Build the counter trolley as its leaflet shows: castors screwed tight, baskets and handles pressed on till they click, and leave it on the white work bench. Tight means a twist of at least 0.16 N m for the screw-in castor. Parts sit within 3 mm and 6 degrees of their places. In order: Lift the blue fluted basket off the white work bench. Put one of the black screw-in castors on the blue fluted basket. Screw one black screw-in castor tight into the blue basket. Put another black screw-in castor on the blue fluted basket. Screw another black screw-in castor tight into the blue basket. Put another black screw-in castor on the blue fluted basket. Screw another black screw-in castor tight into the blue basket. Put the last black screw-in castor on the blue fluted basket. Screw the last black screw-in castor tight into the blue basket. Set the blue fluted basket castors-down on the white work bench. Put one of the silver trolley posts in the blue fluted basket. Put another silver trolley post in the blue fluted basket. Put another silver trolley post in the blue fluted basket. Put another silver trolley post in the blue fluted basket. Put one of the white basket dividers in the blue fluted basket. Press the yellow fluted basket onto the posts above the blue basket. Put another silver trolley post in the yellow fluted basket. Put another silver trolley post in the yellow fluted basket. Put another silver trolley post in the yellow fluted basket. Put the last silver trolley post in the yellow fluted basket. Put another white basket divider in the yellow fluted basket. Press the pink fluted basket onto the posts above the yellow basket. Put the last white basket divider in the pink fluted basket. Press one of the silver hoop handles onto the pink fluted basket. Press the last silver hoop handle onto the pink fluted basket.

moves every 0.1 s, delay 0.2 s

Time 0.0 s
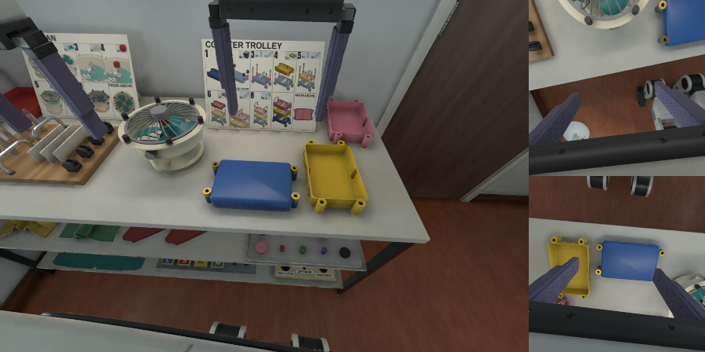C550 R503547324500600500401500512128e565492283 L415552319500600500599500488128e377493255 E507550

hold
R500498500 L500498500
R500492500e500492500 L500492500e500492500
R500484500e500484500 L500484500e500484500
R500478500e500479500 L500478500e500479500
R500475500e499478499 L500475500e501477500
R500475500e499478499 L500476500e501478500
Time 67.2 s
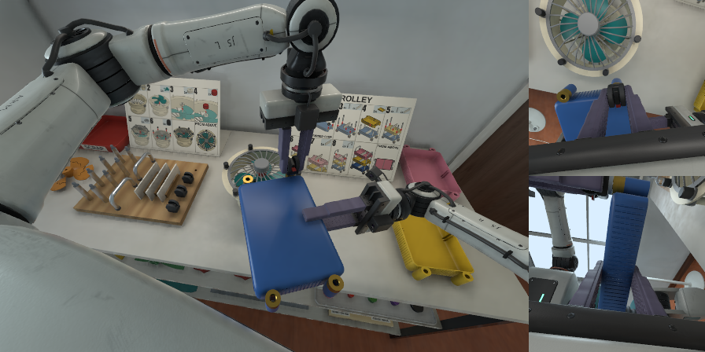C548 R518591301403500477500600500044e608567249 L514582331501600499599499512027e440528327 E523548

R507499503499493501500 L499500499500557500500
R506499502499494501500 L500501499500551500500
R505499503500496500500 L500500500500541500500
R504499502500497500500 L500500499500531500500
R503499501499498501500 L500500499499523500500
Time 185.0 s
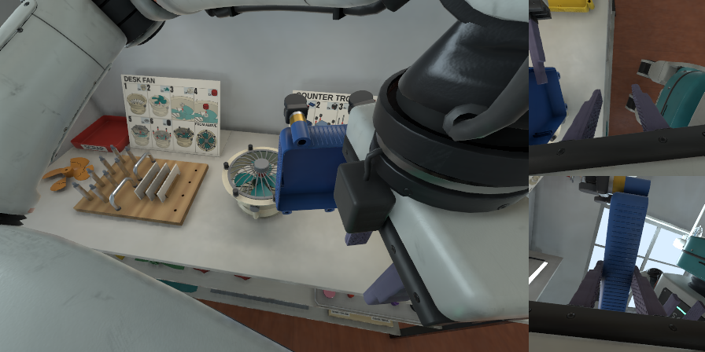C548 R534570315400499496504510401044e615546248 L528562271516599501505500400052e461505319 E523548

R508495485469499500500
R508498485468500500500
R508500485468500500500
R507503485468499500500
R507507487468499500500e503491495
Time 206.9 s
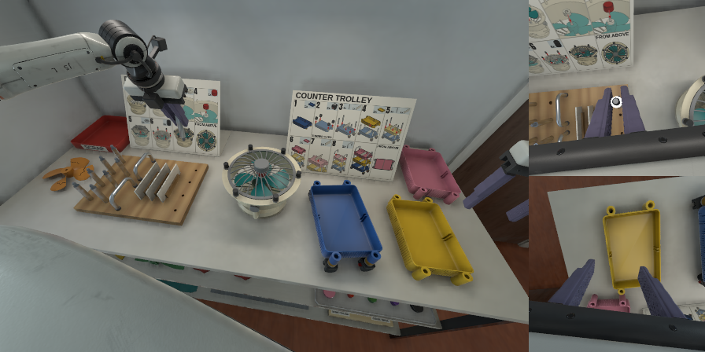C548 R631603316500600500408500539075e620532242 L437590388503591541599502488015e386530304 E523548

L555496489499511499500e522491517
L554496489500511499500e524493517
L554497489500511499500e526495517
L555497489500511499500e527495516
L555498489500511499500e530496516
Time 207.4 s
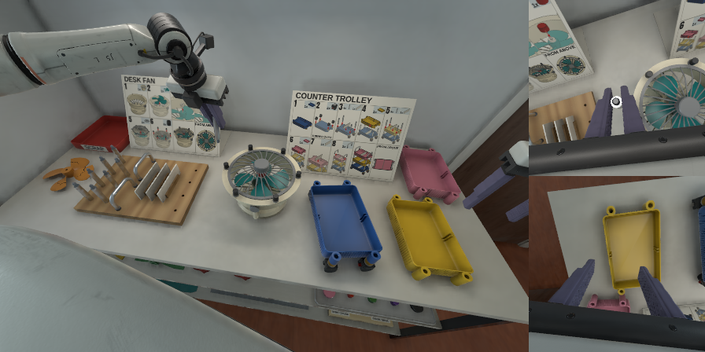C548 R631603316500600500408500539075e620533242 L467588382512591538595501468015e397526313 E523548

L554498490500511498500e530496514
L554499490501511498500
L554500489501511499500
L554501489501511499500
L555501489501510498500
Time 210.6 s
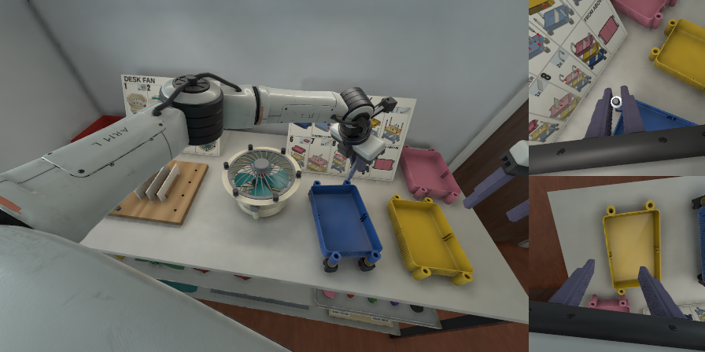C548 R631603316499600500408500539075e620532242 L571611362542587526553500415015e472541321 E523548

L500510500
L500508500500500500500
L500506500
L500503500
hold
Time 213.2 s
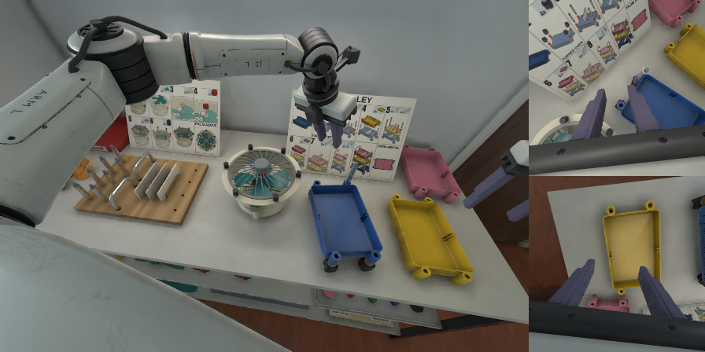C548 R631603316499600500408500539075e620532242 L542589365536590525570492429038e448527327 E523548

L446507506493486501500
L446508506493486502500
L446508506494486502500
L446508506495485502500
L446509506494485502500e467501489
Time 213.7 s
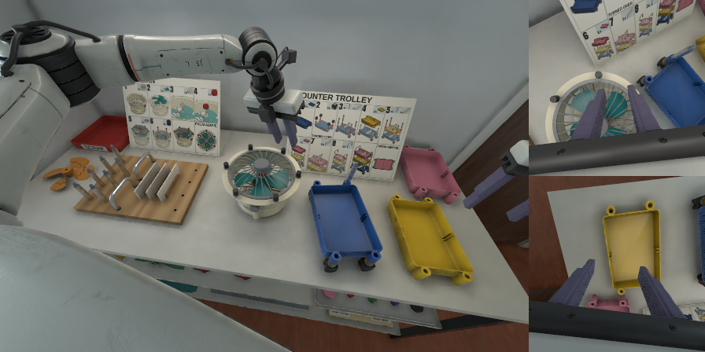C548 R631603316499600500408500539075e620532242 L512593368529593523586486451038e425528326 E523548

L447509506494485502500e470499488
L447509506495484502500
L447509506495484502500
L447509506496484502500
L446510506496484502500
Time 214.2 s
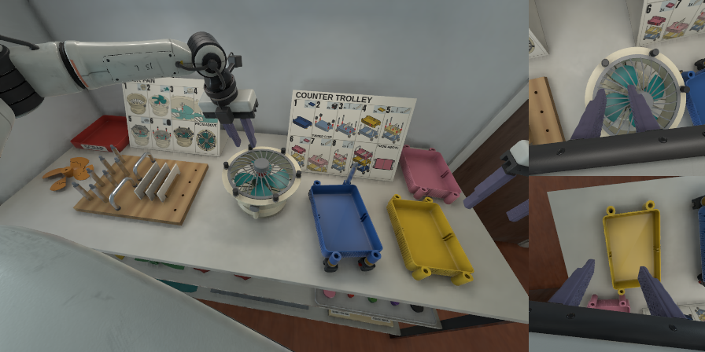C548 R631603316499600500408500539075e620532242 L482597371519596521597485480038e406528319 E523548

L447510505496484502500
L447510506496484502500
L447510506497484503500
L447510505497484503500e484500486
L447510505497484502500
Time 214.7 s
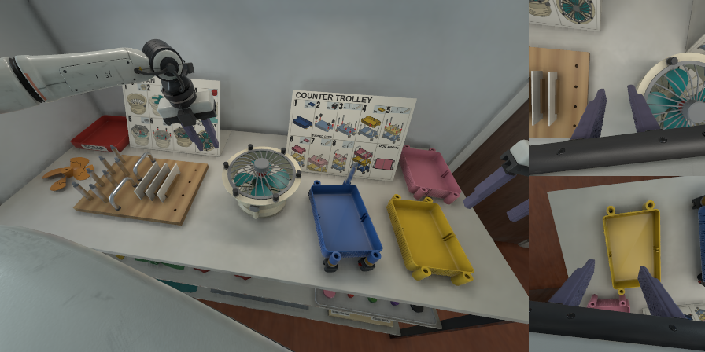C548 R631602316499600500408500539075e620532242 L453603374510598518599487511038e393532310 E523548

L447509506498484502500
L446510506498485503500
L447509506498485503500
L448509506499485503500
L448509506500485503500
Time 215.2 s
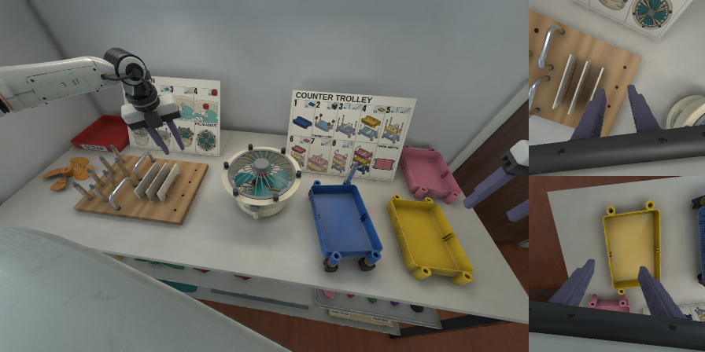C548 R631603316499600500408500539075e620532242 L423608377501599515591493541038e385533303 E523548

L447509506500486503500
L447509506499487502500
L447510506500487502500
L447510506500487503500
L448509505500488503500e503500504
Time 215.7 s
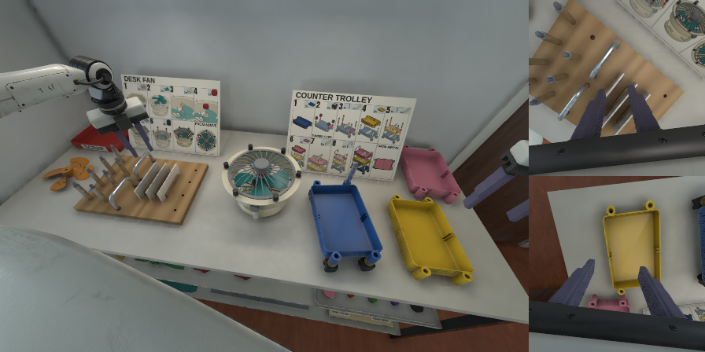C548 R631603316499600500408500539075e620532242 L394613380494599513577497564038e382535299 E523548

L452508506501490503500e505501507
L460507505501492502500e505502507
L474505503500494502500
L486502502
L495501501501499501500
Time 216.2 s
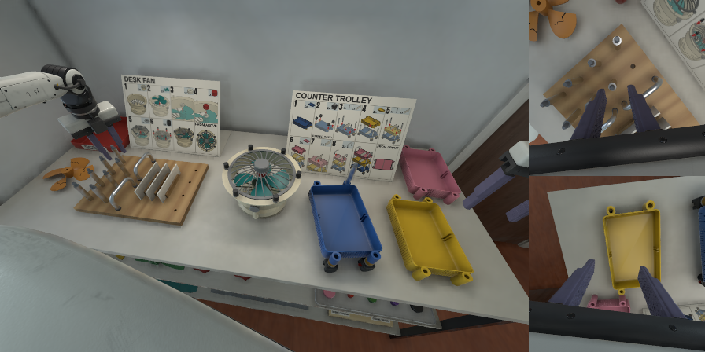C548 R631603316500600500408500539075e620532242 L368618383488599511563499578038e384537302 E523548

hold
L499500500500500500500
L500500501
hold
hold
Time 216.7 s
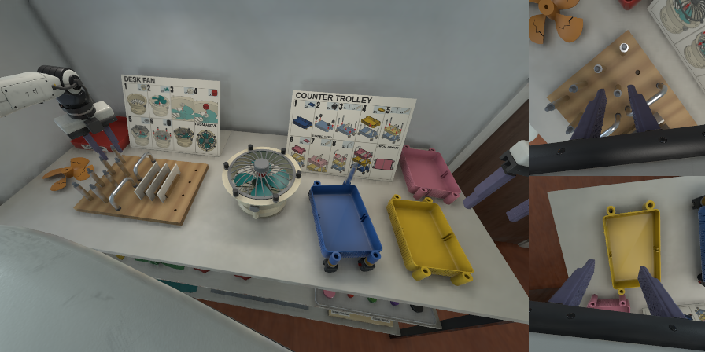C548 R631603316499600500408500539075e620532242 L366618383487598511562500579038e384537303 E523548

hold
L500505499
L499511499
L499519500
L500526500
L500528500
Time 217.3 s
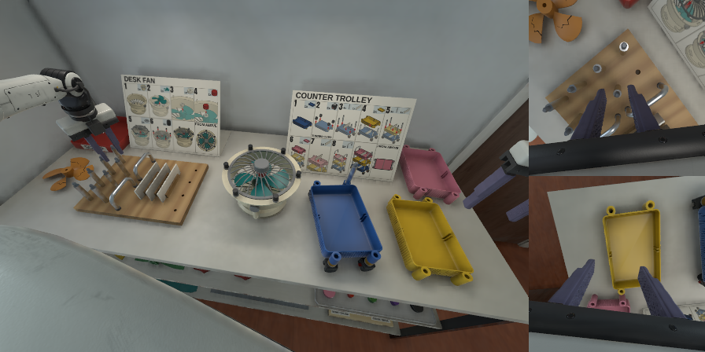C548 R631603316499600500408500539075e620532242 L366621383486598511562500579038e385538303 E523548

L500526500
L500519500
L500512500
L500506500
hold
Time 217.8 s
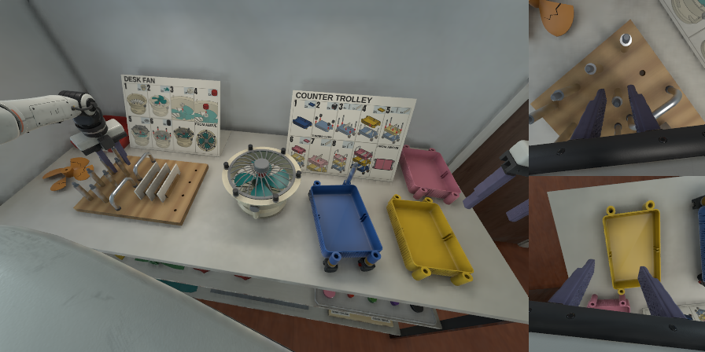C548 R631603316500600500408500539075e620532242 L366634383487598511562500579038e388543306 E523548

hold
hold
hold
L500500500500500500462
hold
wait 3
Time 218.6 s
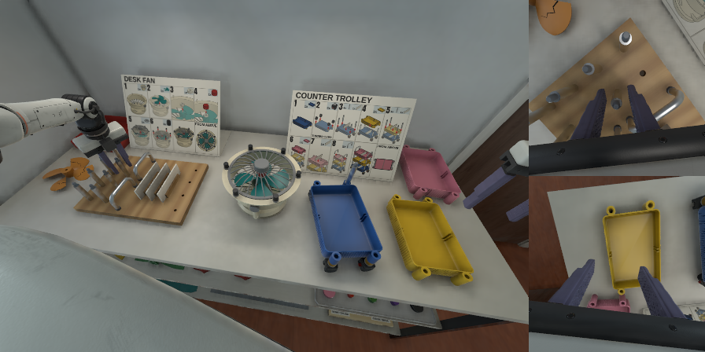C548 R631603316499600500408500539075e620532242 L366636383486598511562500579037e389544306 E523548

hold
L500499500
L500493500
L500484500
L502470499500502500500
L506459499499505500500
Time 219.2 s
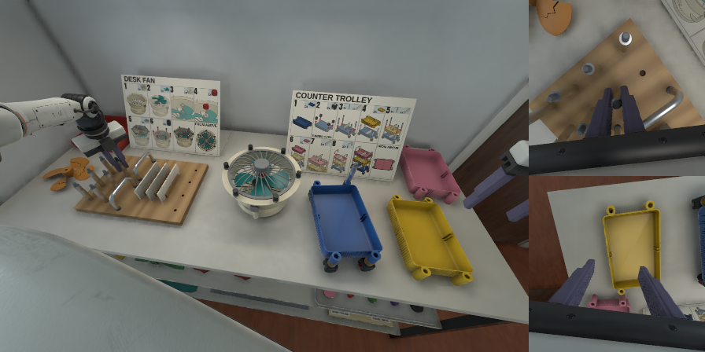C548 R631603316499600500408500539075e620532242 L366635383486598511562500579015e388543306 E523548

L515455498499507500500
L524456497499508500500
L532460495499509499500
L538466494498509499500
L543472494498509500500
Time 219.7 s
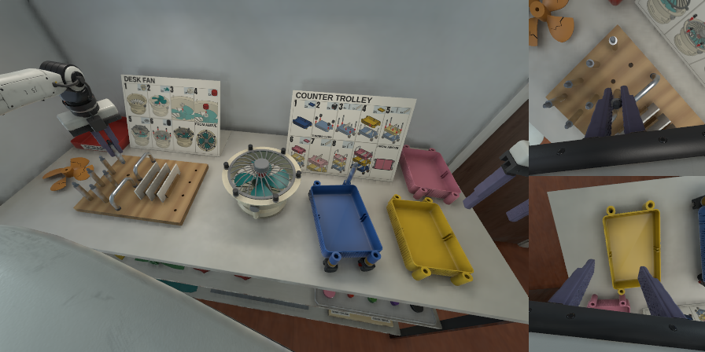C548 R631603316499600500408500539075e620532242 L372614382487598512569500572015e382536300 E523548

L547476494499510500500
L549480493499511499500e503493503
L549482493499511499500e505490505
L551485494499511499500e508492509
L552488493498511499500
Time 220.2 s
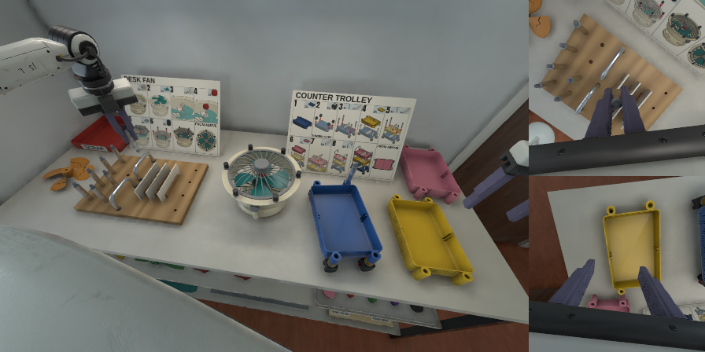C548 R631603316500600500408500539075e620532242 L396598379490599513582501558015e381532299 E523548

L552490493499512499500
L551491493499512499500
L551492493499512499500
L552493493500512499500
L552495493500512499500
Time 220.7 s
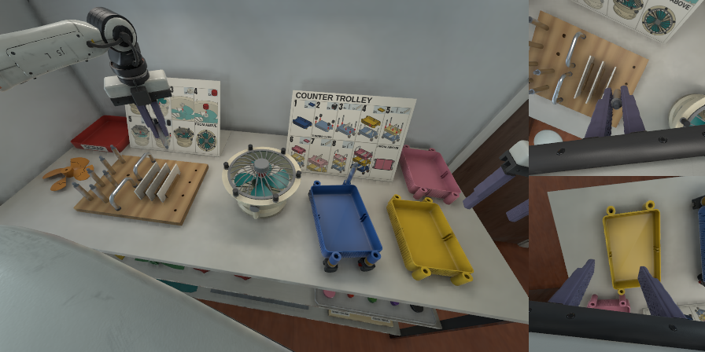C548 R631603316500600500408500539075e620532242 L424591375494599513592501538015e387529305 E523548

L553496493500512499500
L553496493500512499500e525491517
L552496493500512499500
L552497493500512499500
L552498494500512499500
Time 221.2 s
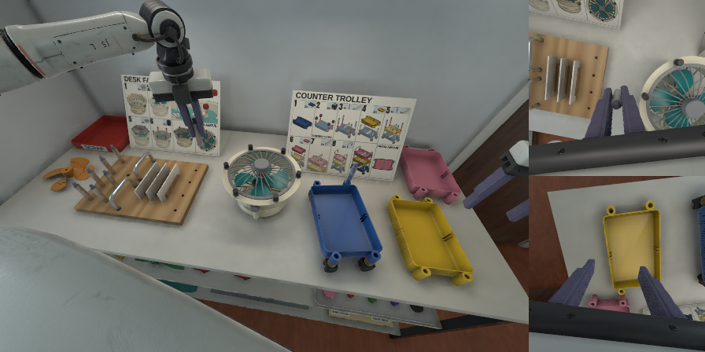C548 R631603316500600500408500539075e620532242 L454588371497599514599500516015e398526314 E523548

L553498494500511500500
L553499493501511500500
L553500493501512499500
L552500493501512499500
L552501493501511499500e540496508
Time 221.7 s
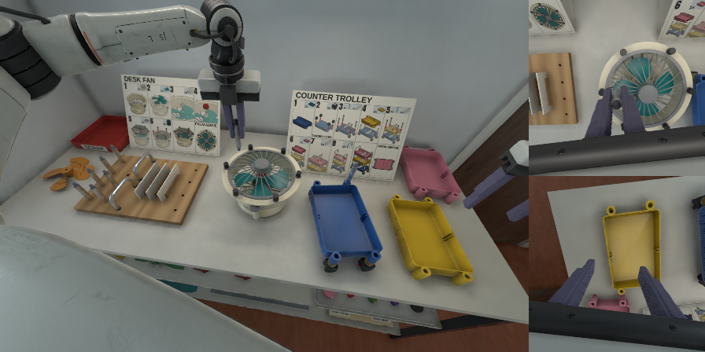C548 R631603316500600500408500539075e620532242 L483587368500599514600500494015e417523323 E523548

L552502493501511499500e542496506
L552503493501510499500
L552505493501510499500
L552508493501510499500
L551511493502509500500
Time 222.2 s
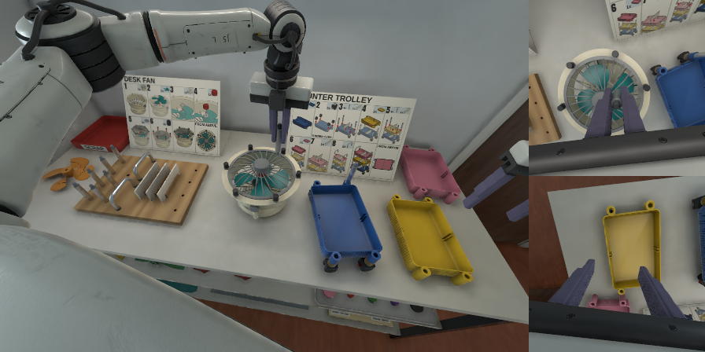C548 R631603316500600500408500539075e620532242 L512588364504599514596500473015e439522327 E523548

L548516494502509500500
L543524495501508499500
L530533497501506499500
L515539499501505499500
L505532500
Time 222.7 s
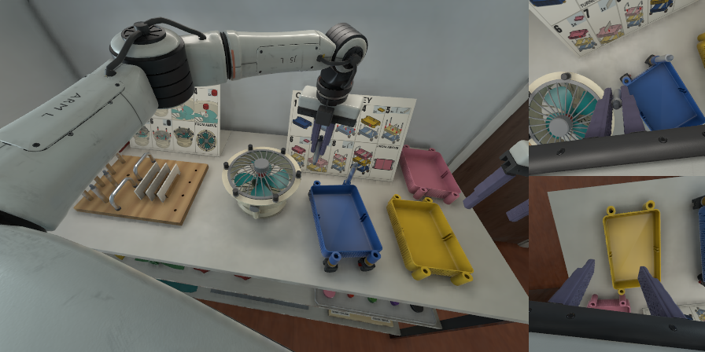C548 R631603316500600500408500539075e620532242 L539596360507599515590500457015e464528324 E523548

L500521500
L499510500
hold
hold
L500504500
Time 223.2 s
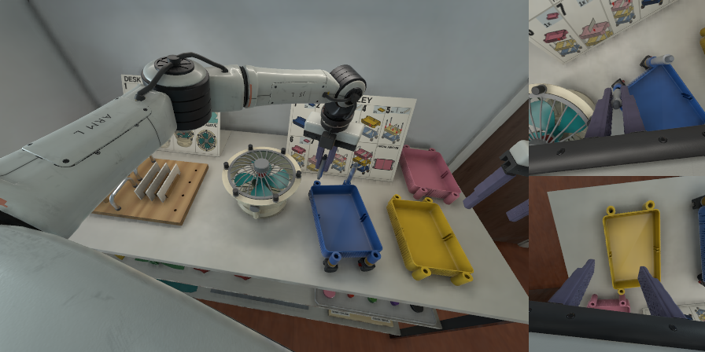C548 R631603316500600500408500539075e620532242 L543610360508598515588500453015e468535323 E523548

L500510500
L500513500
L500512500
L500511500501500500500
L500510500
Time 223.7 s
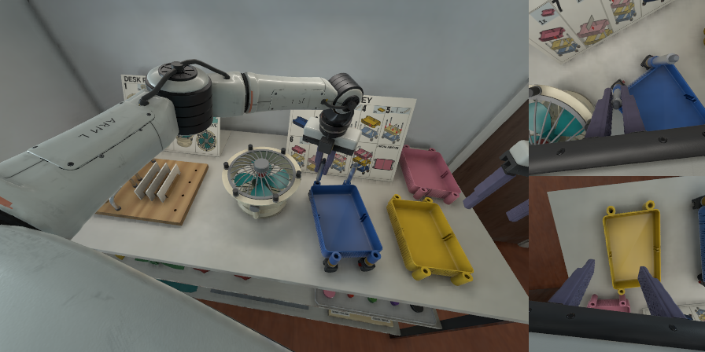C548 R631603316499600500408500539075e620532242 L543615360508599515588500453015e468537323 E523548

L500508500
L500506500
L500503500
hold
hold
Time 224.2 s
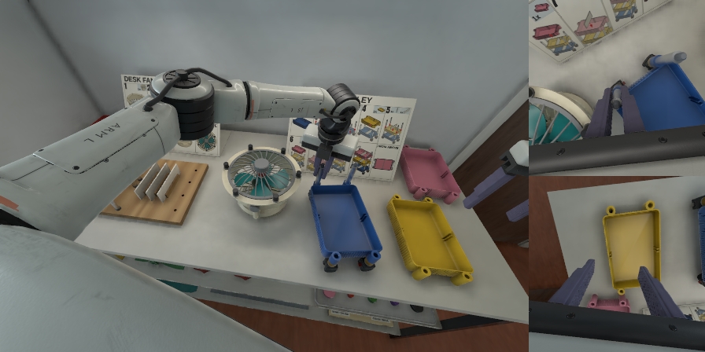C548 R631603316500600500408500539075e620532242 L543619360508598516588500453015e468540323 E523548

L500502500500500500523
hold
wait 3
L500499500
L500495500
L500489501
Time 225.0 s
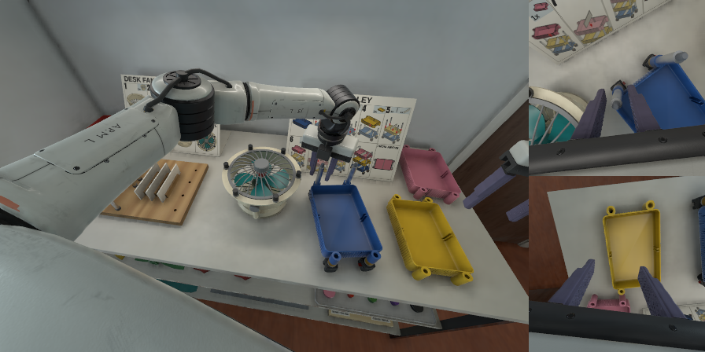C548 R631603316499600500408500539075e620532242 L543619360508598516588500453038e468540323 E523548

L500477500
L500463499
L496454501500498501500
L488452502499495501500
L476457503499493501500
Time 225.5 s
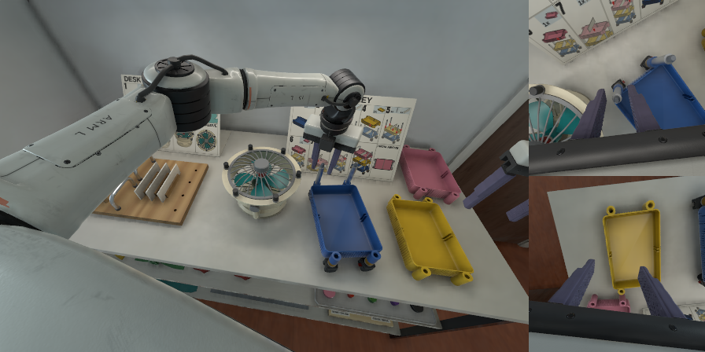C548 R631603316499600500408500539075e620532242 L543609360508598516588500453038e467535323 E523548

L462468505500491501500
L453478506500491501500
L449487507499491501500
L447494507499490501500e455491502
L446498508500489501500e456494500
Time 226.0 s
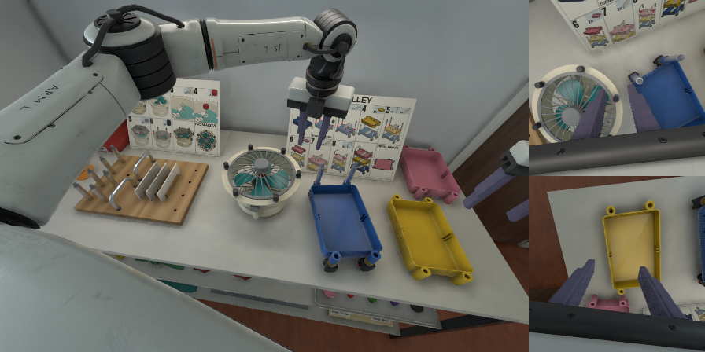C548 R631603316499600500408500539075e620532242 L527589362505598517594501465038e453523326 E523548

L446500507500489502500
L446503507500489502500
L446505508500489502500
L446506508500489501500
L446507507500489501500
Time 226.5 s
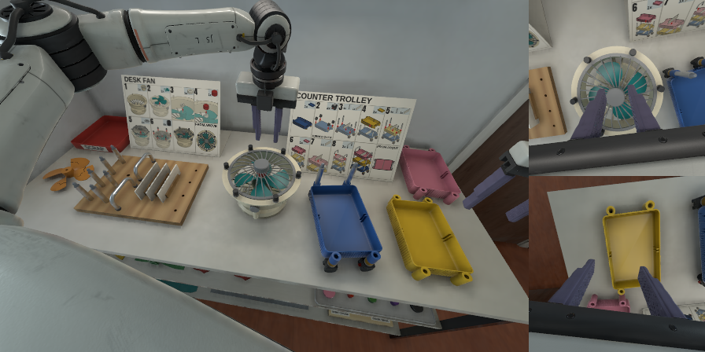C548 R631603316499600500408500539075e620533242 L498588366500598518599503485038e428522325 E523548

L447508507501488502500
L447509507501488502500
L447510507501488501500
L447511507501488501500e471503484
L447511507501488501500e474504484
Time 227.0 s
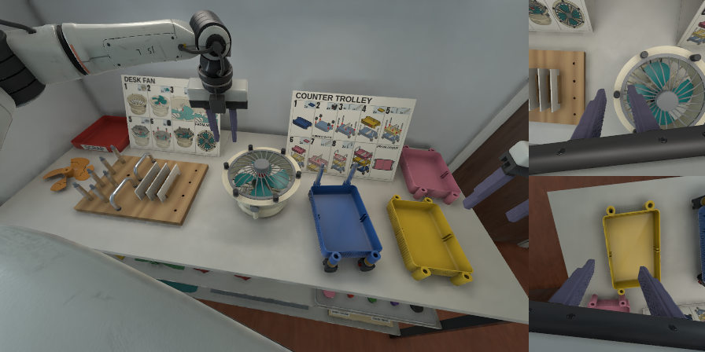C548 R631603316499600500408500539075e620533242 L468592370494598519600505507038e407525319 E523548

L448510508502488501500
L447511507502488502500
L447512507502488502500
L448512507502488501500
L448512507502488501500
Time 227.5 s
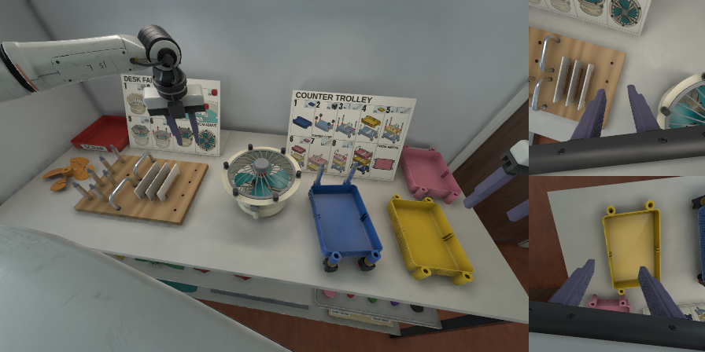C548 R631602316499600500408500539075e620532242 L438597374488597519595506530038e392528309 E523548

L447511508503488501500
L448511507503488501500
L448511507503489501500
L448511507503490501500
L447511507503489501500
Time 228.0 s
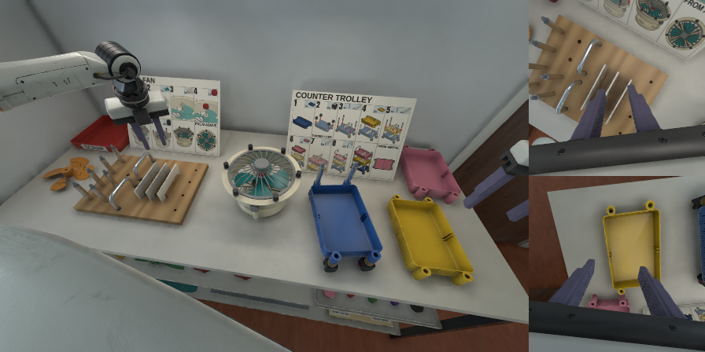C548 R631603316499600500408500539075e620532242 L409604378482596520586505551038e382533300 E523548

L448511508503489501500
L448512508503490501500e498501496
L448512507503491501500e498500498
L448511507503491501500e500502500
L449511507503492501500e502503504
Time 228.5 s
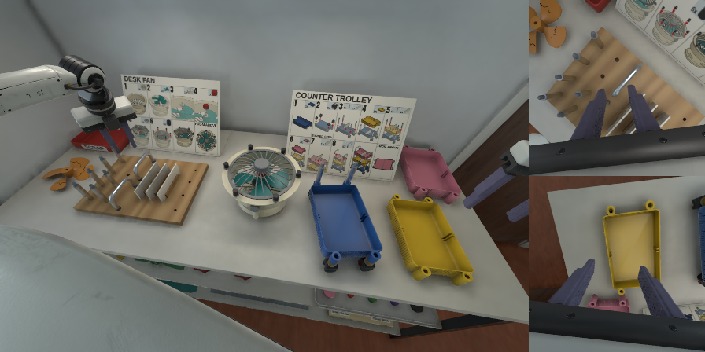C548 R631603316499600500408500539075e620532242 L380611382477595520574503568038e379535296 E523548

L452510507503493501500e504503507
L461508506502494500500e506502508
L474506504502496500500
L486503503501498501500
L495501501
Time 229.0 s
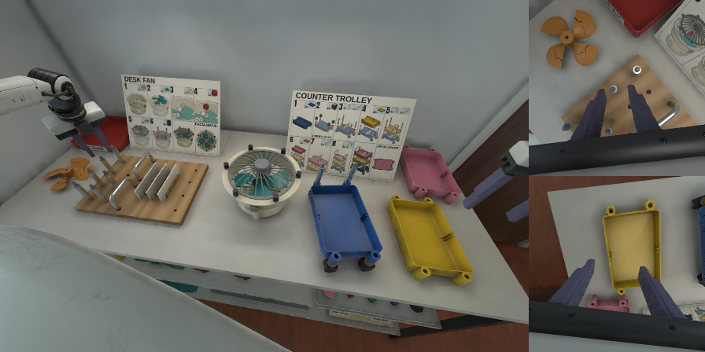C548 R631603316500600500408500539075e620533242 L353616385474594521563500578038e381536298 E523548

hold
hold
hold
hold
hold
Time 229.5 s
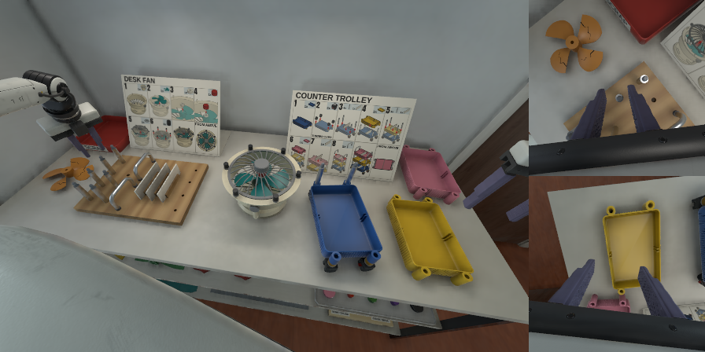C548 R631603316499600500408500539075e620532242 L349617386472594521561500579038e382537299 E523548

L501500500
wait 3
L500505500
L500512501
L500521502
L500528501
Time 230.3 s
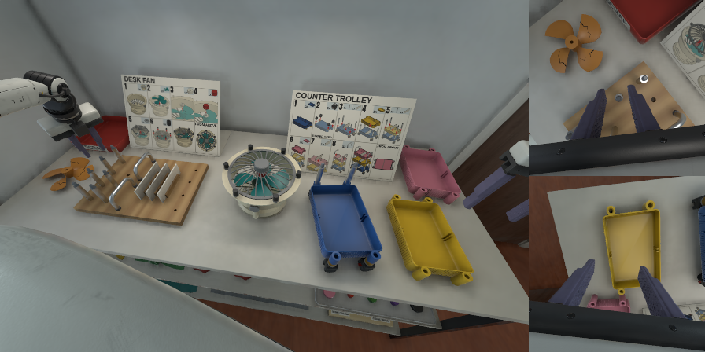C548 R631603316499600500408500539075e620532242 L350618386472594521561500579038e382537300 E523548

L500529501500500499500
L500527500
L500520500
L500513500
L500506500
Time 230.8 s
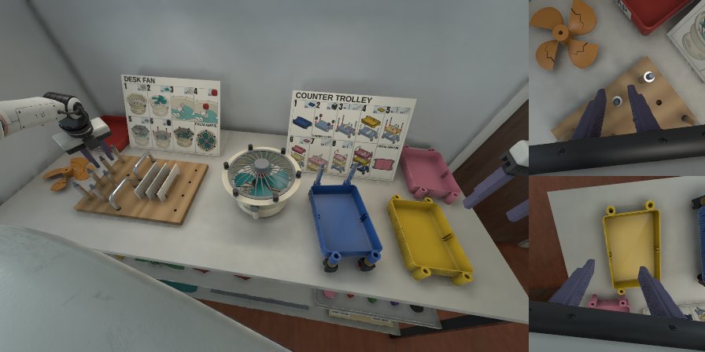C548 R631603316500600500408500539075e620532242 L350632386473594521561500579038e386542304 E523548

hold
hold
L500500500500500500462
hold
hold
hold
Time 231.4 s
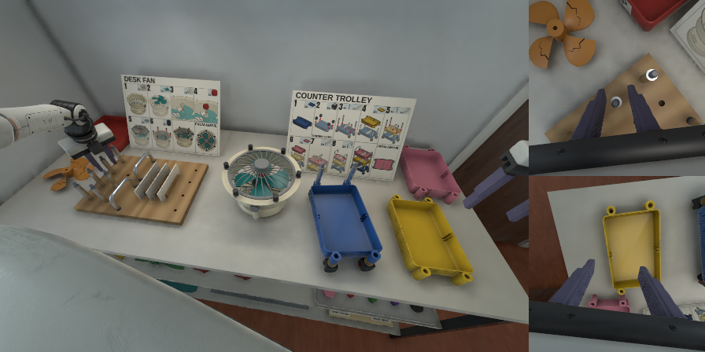C548 R631603316499600500408500539075e620532242 L350635386473594521561500579038e387544305 E523548

hold
hold
L500498500
L500492500
L501483500
L504470498499503500500
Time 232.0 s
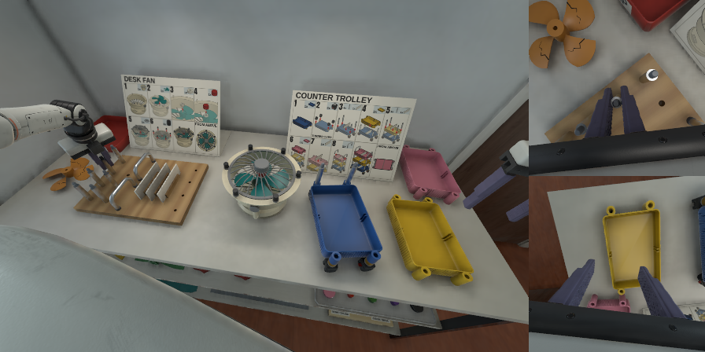C548 R631603316499600500408500539075e620532242 L350635386473594521561500579015e387544305 E523548

L509458496498506500500
L519455492498508499500
L529458488498509499500
L536465486497509499500
L542471484497510499500
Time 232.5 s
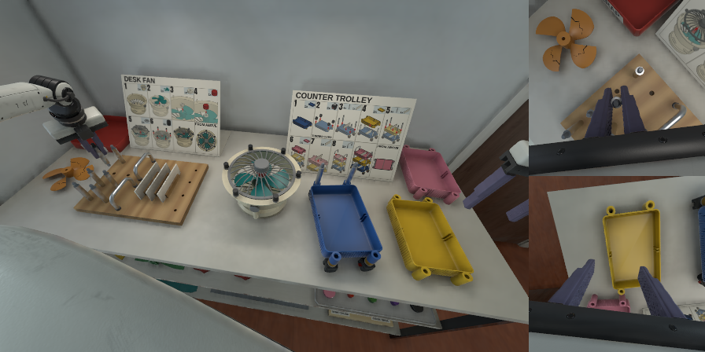C548 R631603316499600500408500539075e620532242 L354618384475594522567501574015e380537297 E523548

L547476482497511499500
L549480481497511499500
L550484481496511498500
L550487480496511498500
L551489480497512498500
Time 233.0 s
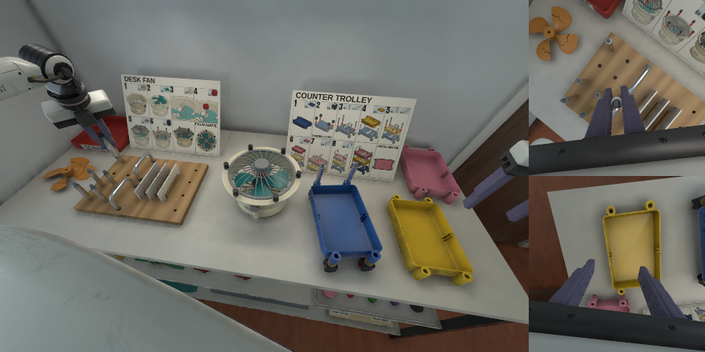C548 R631603316499600500408500539075e620532242 L378602376480595523580503559015e373535287 E523548

L552491480497513498500
L553492480497513498500
L553493480497513499500
L553495480498513499500
Re499500500 L553496480498513498500e508493512
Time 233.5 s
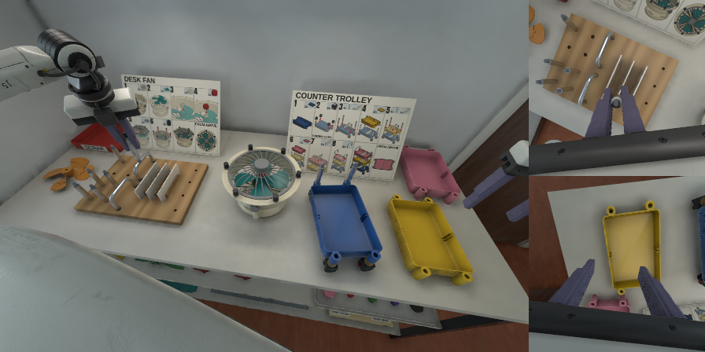C548 R631603316500600500408500539075e620532242 L405595365488597522592503539015e373535287 E523548

L553496480498514498500e510491514
L553496480498514498500
L552498480498513498500
L551498480499513498500
L552498480499514498500e519490521
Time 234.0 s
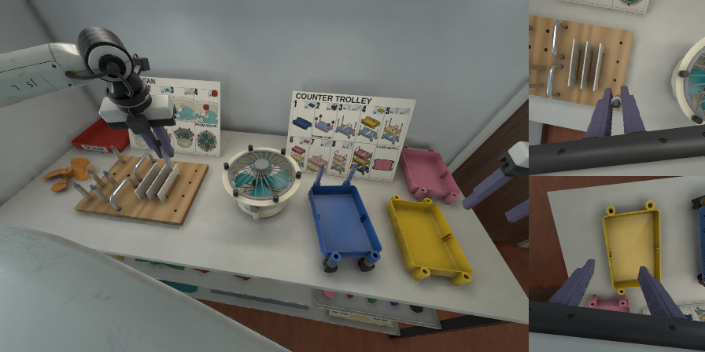C548 R631603316499600500408500539075e620533242 L435593354495598521599502514015e378532295 E523548

Re500498499 L552498480500514498500
L552499481500514499500
L552500480500514498500
L552500480500514498500
L552500480500514498500
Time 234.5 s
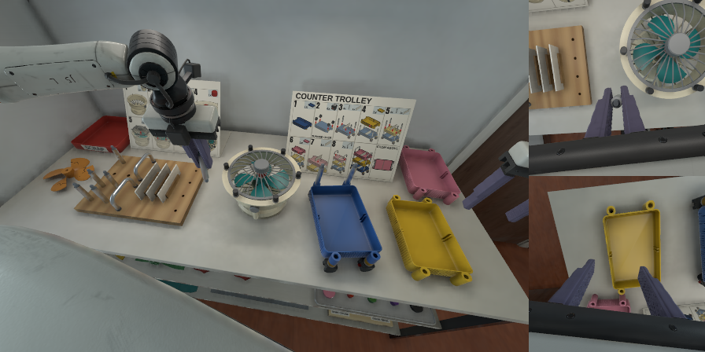C548 R631603316500600500408500539075e620533242 L463592343502598521599500488015e390527308 E523548

L552500480500513498500
L552500481501513498500
L552501481501514498500
L552501480501513498500e544495514
L551502480501513498500e545496511
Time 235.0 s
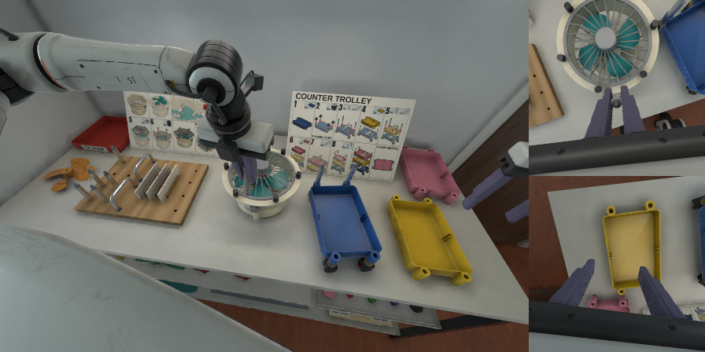C548 R631604316500600500408500539075e620533242 L492592332510597520593498463015e411524320 E523548

L551502480502513498500e546497508
L552503481502512498500e546499506
L552504481502512498500e547502503
L551504480502512498500e548502499
L551505480502511498500e547502496
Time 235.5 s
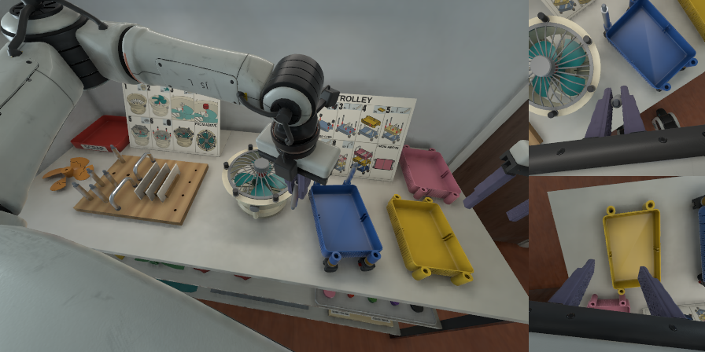C548 R631603316500600500408500539075e620532242 L521593321517597520581498442015e437521326 E523548

L551507480502511498500
L551509481502511498500
L550511481502510498500
L549514482503510498500
L544520484503509498500
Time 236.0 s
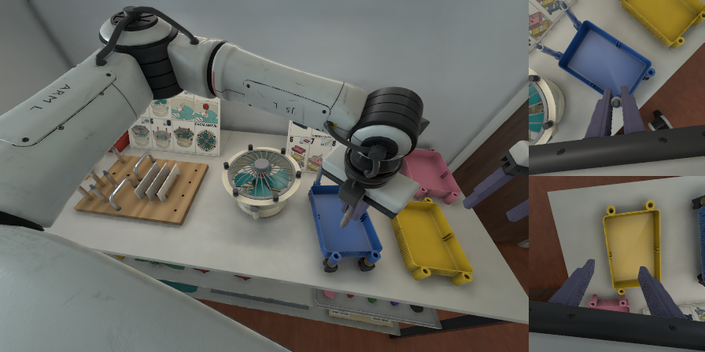C548 R631603316500600500408500539075e620533242 L550597310523596518567498425015e464523323 E523548

L537524486502508498500
L524522492502506498500
L510518498501504498500
L502510500
L500503501500500500500
